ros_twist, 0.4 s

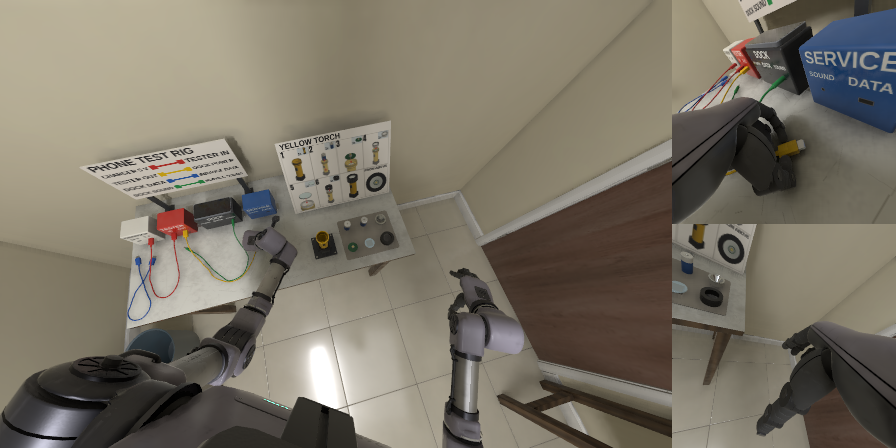R 383 -325 132, 0 0 -100, 100 0 0, 96, tips 15 -12 123, 26 105 124, 5 106 125, -16 106 122, -40 102 103. L 389 394 -3, 19 4 -98, 17 -98 -1, 10, tips 15 -29 108, 22 -65 110, 5 -43 74, -11 -40 66, -27 -37 60. Base. Head 17 69. Camera 214 17 876, 35 11 -93, 30 -96 0

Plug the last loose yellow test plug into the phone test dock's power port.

right_twist: {linear: {x: 0.000, y: 0.000, z: 0.000}, angular: {x: 0.00, y: 0.00, z: 0.00}}
right_gripper: {position: 0.096}
right_thumb: {thumb_x: 0.000, thumb_y: 0.000, thumb_z: 0.000}
right_index: {index_x: 0.000, index_y: 0.000, index_z: 0.000}
right_middle: {middle_x: 0.000, middle_y: 0.000, middle_z: 0.000}
right_ring: {ring_x: 0.000, ring_y: 0.000, ring_z: 0.000}
right_little: {little_x: 0.000, little_y: 0.000, little_z: 0.000}
left_twist: {linear: {x: 0.000, y: 0.000, z: 0.000}, angular: {x: 0.00, y: 0.00, z: 0.00}}
left_gripper: {position: 0.004}
left_thumb: {thumb_x: 0.002, thumb_y: -0.008, thumb_z: -0.002}
left_index: {index_x: -0.002, index_y: 0.012, index_z: -0.001}
left_middle: {middle_x: 0.000, middle_y: 0.000, middle_z: 0.000}
left_ring: {ring_x: 0.000, ring_y: 0.000, ring_z: 0.000}
left_little: {little_x: 0.000, little_y: 0.000, little_z: 0.000}
cmd_vel: {linear: {x: 0.000, y: 0.000}, angular: {z: 0.000}}
head: {pan: 0.00, tilt: 0.00}
